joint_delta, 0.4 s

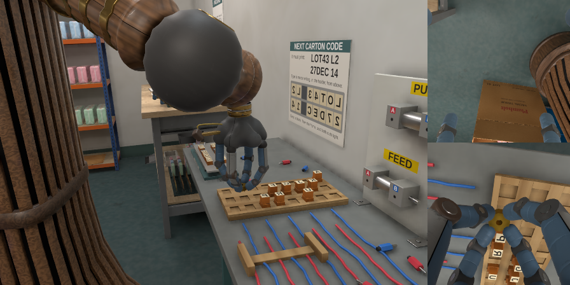R joints 45 65 -112 123 57 -87 20, 473 -94 921, 0 -1 -100, 45 90 -1, 22, tips 0 -20 178, 21 0 179, 0 21 179, -20 0 178. L joints 107 119 -142 114 106 -34 142, 211 744 1022, 0 0 -100, 93 -38 0, 195, tips 0 110 179, 110 0 179, 0 -110 179, -110 0 179. Torso joints 475. Base. Camera 413 -862 1271, -1 96 -30, 100 -1 -5

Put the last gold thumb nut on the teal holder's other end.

R308528516453534534236485t500507496i489501495m500489495r511500495 L501501500501500501500500
